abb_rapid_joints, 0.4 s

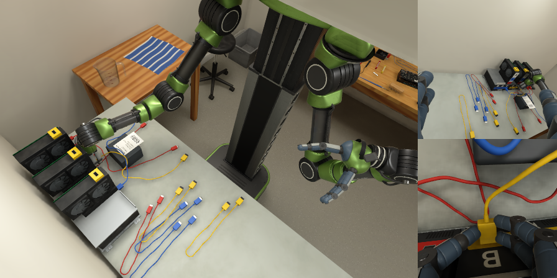R joints 12 34 62 -33 -83 -100, 680 -394 910, 11 8 -99, -2 100 8, 15, tips 0 -16 143, 12 16 146, -12 16 146. L joints 66 19 137 132 -107 100, 369 351 1345, 81 -50 -30, -40 -85 34, 126, tips 0 75 145, 12 -74 147, -12 -74 147. Torso joints 689. Base. Camera 810 293 1934, -46 -31 -83, -64 76 7
T_ROB_R: MoveAbsJ [11.9,33.8,62.2,-33.4,-82.7,-99.8], vmax, fine, tool0;
T_ROB_R: g_MoveTo 15.1;
T_ROB_R: Set_thumb [0.0,-16.2,143.0];
T_ROB_R: Set_index [11.5,16.1,145.6];
T_ROB_R: Set_middle [-11.5,15.9,145.7];
T_ROB_L: MoveAbsJ [66.3,19.2,137.4,132.4,-106.7,99.6], vmax, fine, tool0;
T_ROB_L: g_MoveTo 126.1;
T_ROB_L: Set_thumb [0.0,75.2,145.4];
T_ROB_L: Set_index [11.5,-74.1,146.5];
T_ROB_L: Set_middle [-11.5,-74.1,146.5];
Set_torso [688.6];
Set_base [0.0,0.0,0.0];

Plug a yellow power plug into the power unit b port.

T_ROB_R: MoveAbsJ [11.9,33.6,62.6,-33.4,-82.9,-99.9], vmax, fine, tool0;
T_ROB_R: g_MoveTo 11.0;
T_ROB_R: Set_thumb [0.0,-17.4,143.1];
T_ROB_R: Set_index [11.5,17.2,145.7];
T_ROB_R: Set_middle [-11.5,17.0,145.9];
T_ROB_L: MoveAbsJ [66.6,19.2,137.5,132.7,-106.7,99.7], vmax, fine, tool0;
